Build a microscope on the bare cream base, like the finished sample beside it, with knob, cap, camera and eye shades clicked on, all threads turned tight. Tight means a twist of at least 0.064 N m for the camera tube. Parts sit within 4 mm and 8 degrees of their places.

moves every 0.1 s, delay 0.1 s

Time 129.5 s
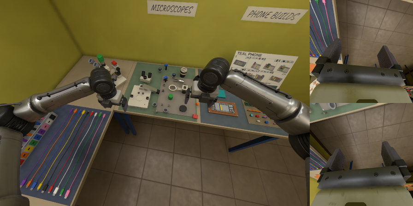C557 R547612322500600500598500481094e606574266 L448623323500600500598500481094e376587286 E511557

hold
R500498500 L500498500
R500493500e500493500 L500493500e500493500
R500486500e500486500 L500486500e500486500
R500480501e500480500 L500480501e500480500
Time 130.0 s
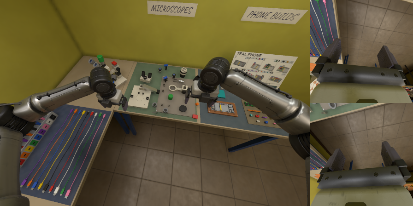C557 R547611322500600500598500481094e606574266 L448623323500600500598500481094e376587286 E511557

R500476500e500477500 L500476500e500478500
R500473500e500476500 L500474500e500476500
R500475500e500476500 L500475500e500476500
R500477500e500477500 L500476500e500477500
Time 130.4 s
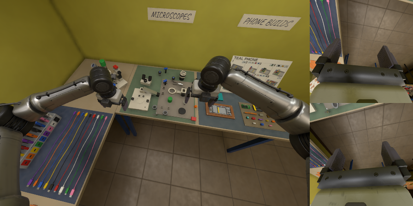C557 R547610322500600500598500481094e606574266 L448622323500600500598500481094e376587287 E511557

R500478500e500477500 L500477500e500477500
R500477500e500477500 L500478500e500477500
R500477500e500477500 L500477500e500477500
R500477500e500478500 L500477500e500477500
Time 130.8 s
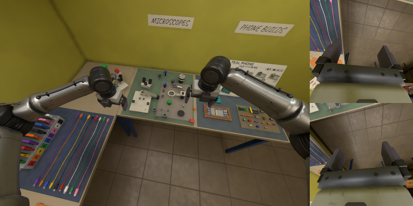C557 R547610322500600500598500481094e606574266 L448622323500600500598500481094e376587287 E511557

R500477500e500477500 L500477500e500477500
R500478500e500477500 L500478500e500478500
R500479500e500478500 L500479500e500479500
R500483500e500481500 L500483500e500481500
